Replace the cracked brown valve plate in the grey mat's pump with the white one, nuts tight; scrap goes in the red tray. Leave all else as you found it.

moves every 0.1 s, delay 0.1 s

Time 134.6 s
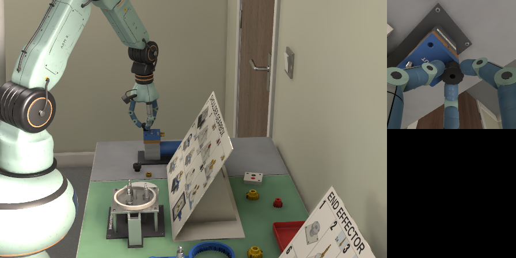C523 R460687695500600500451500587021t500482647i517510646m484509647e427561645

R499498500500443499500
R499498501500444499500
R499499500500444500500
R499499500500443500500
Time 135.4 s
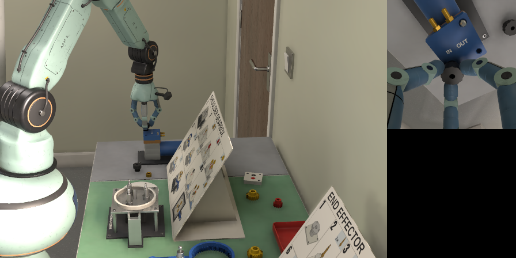C523 R460687695500600500420500440021t500482647i517510647m484508647e427561645

R500499500500497500500t500497500i502502500m497501500
R500499500500503500500t500495500i504502500m496502500
R500499500500524500500t500494499i505502499m496503499
R500500500500547500500t500496500i502501500
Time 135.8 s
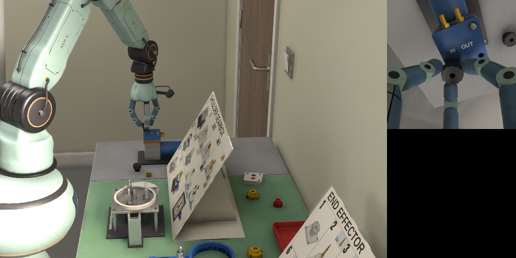C523 R460687695500600500426500433027t500479647i519512647m481510647e427560645

R500500499500557500500t500499500m499502500
R500500499500558500500
R500500500500558500500
R500500500500558500500
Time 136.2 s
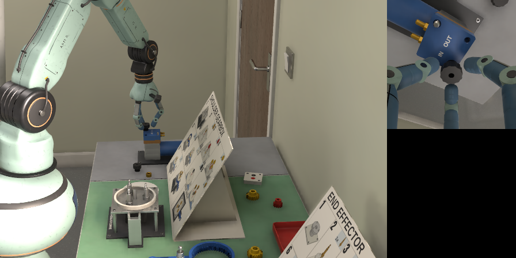C523 R460687695500600500400500505034t500475647i522513647m479512647e427560645

R500500500500558500500
R500500500500559500500
R500500500500559500500
R500500500500558500500
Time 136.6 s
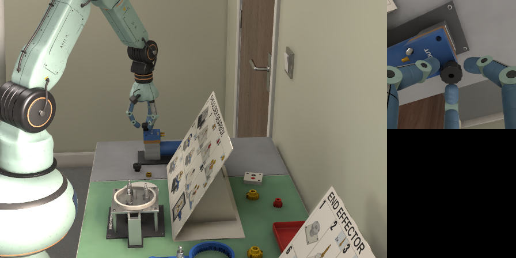C523 R460687695500600500441500581033t500475647i522513647m479512647e427560645

R500500500501559500500
R500500500501558500500
R500500500500558501500
R500500500500559501500
